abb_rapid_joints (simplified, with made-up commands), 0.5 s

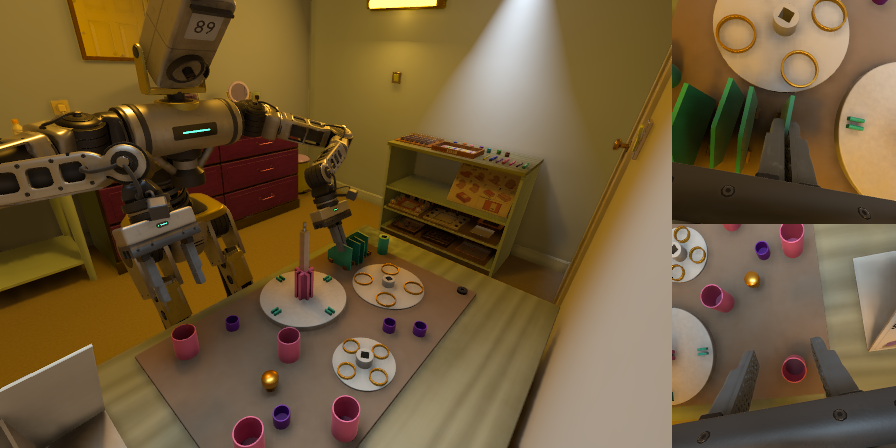R joints 79 67 -73 128 69 -85 -121, 427 -250 192, 42 1 -91, 2 -100 0, 53. L joints 66 57 -86 124 42 -72 -110, 442 197 73, 50 -4 -87, -7 -100 0, 2. Torso joints 389. Base. Camera 883 -454 547, -52 72 -46, 79 61 6
T_ROB_R: MoveAbsJ [79.0,67.4,-73.4,128.3,69.2,-84.6,-121.2], v10, fine, tool0;
T_ROB_R: g_MoveTo 52.8;
T_ROB_L: MoveAbsJ [65.6,57.4,-85.7,124.4,42.0,-71.7,-110.4], v10, fine, tool0;
T_ROB_L: g_MoveTo 2.5;
Set_torso [388.6];
Set_base [0.0,0.0,0.0];

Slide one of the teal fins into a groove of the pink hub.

T_ROB_L: MoveAbsJ [72.1,51.8,-81.4,131.4,49.3,-84.8,-105.1], v200, fine, tool0;
T_ROB_L: g_MoveTo 0.3;
